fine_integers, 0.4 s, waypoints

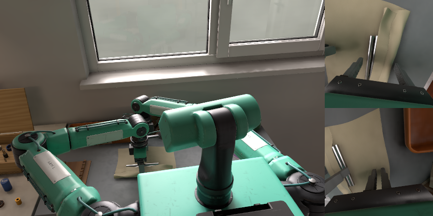R 655 120 17, -26 0 -97, 96 -8 -26, 12. L 520 145 30, 1 0 -100, -100 9 -1, 84. Base. Camera -327 146 829, 85 -10 -52, -14 -99 -4
65498,11965,1706,-21690,-20010,2866,1186,51973,14535,3013,-21212,23105,-128,8428,0,0,0

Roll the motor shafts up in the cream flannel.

65447,11986,1505,-21671,-19990,2900,1215,52116,14500,1863,-21198,23108,-129,8428,0,0,0
